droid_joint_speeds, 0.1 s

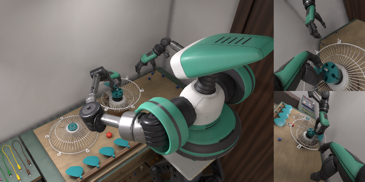R joints 43 42 -32 87 77 -76 -37, 529 -207 233, 0 1 -100, 50 87 1, 78, tips 15 0 124, 23 93 125, 6 93 125, -10 40 65, -22 39 59. L joints 67 23 -75 66 96 -49 -44, 569 -7 189, 6 -12 -99, -30 94 -13, 22, tips 15 -28 123, 23 -65 126, 6 -64 125, -10 -41 62, -22 -40 56. Torso joints 399. Base. Camera -349 637 1159, 56 -49 -67, -64 -77 4

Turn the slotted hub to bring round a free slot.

[0.00, 0.00, 0.00, 0.00, 0.00, 0.00, 0.00, 0.18, 0.000, 0.000, 0.000, 0.000, 0.000, 0.000, 0.000, 0.000, 0.000, 0.000, 0.000, 0.000, 0.000, 0.000, 0.000, 0.02, -0.01, 0.00, 0.00, 0.00, -0.01, 0.02, 0.72, 0.000, 0.000, 0.000, 0.000, 0.000, 0.000, 0.000, 0.000, 0.000, 0.000, 0.008, 0.009, 0.002, 0.001, 0.011, 0.000, 0.000, 0.000, 0.00]
